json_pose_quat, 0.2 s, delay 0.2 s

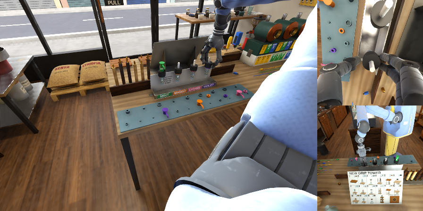R 512 -925 962, 5 0 -100, 95 -29 4, 51, tips 0 -38 176, 15 36 178, -15 36 178. Base. Camera 113 -68 1374, 54 -52 -66, -70 -71 0
{"arm": {"position": [0.512, -0.925, 0.962], "rotation": [0.012, 0.804, 0.594, 0.019], "gripper": 0.051, "thumb": [0.000, -0.038, 0.176], "index": [0.015, 0.036, 0.178], "middle": [-0.015, 0.036, 0.178]}, "base": [0.000, 0.000, 0.000]}

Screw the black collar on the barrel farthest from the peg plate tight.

{"arm": {"position": [0.512, -0.927, 0.963], "rotation": [0.006, 0.495, 0.869, 0.022], "gripper": 0.052, "index": [0.015, 0.035, 0.178]}}
